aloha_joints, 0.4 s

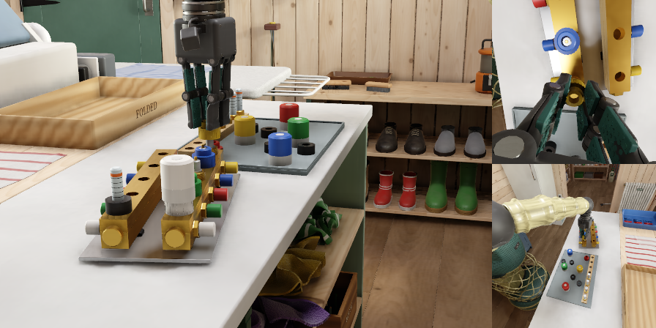R joints 130 12 56 96 -49 -68 -4, 697 101 115, -1 0 -100, 93 -37 -1, 20. Torso joints 502. Camera 471 1144 350, 15 -95 -28, -99 -15 -2
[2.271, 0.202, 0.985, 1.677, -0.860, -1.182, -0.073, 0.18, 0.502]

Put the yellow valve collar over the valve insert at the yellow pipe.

[2.257, 0.195, 0.968, 1.686, -0.872, -1.154, -0.067, 0.00, 0.502]
